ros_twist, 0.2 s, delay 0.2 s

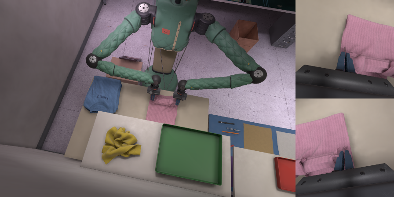R 618 -54 112, 45 0 -89, 0 -100 0, 5. L 620 173 113, 45 0 -89, 0 -100 0, 4. Camera 1159 -45 1434, -38 -3 -93, -18 98 4

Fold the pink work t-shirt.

right_twist: {linear: {x: -0.112, y: -0.002, z: -0.112}, angular: {x: 0.01, y: 0.04, z: 0.00}}
right_gripper: {position: 0.001}
left_twist: {linear: {x: -0.111, y: 0.003, z: -0.108}, angular: {x: 0.00, y: 0.00, z: 0.00}}
left_gripper: {position: 0.000}
